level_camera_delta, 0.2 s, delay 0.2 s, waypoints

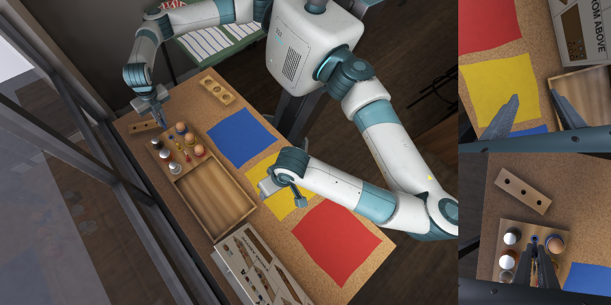R -284 743 491, 0 100 -1, 75 0 66, 11. L 145 726 189, 0 100 1, -85 0 -52, 66. Base. Camera 892, 0 91 42, 100 1 0

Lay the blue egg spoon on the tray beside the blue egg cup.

R506547496500503500498 L500500500
